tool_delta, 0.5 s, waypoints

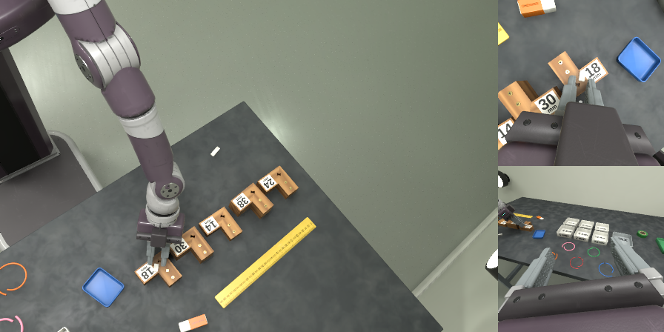R -590 875 215, 78 26 -57, -53 -22 -82, 94. L -26 1089 258, -4 86 -50, -100 -1 6, 19. Camera 1131, 15 90 41, 99 -17 0

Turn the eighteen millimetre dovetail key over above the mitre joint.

R500500500500500500500 L514499498
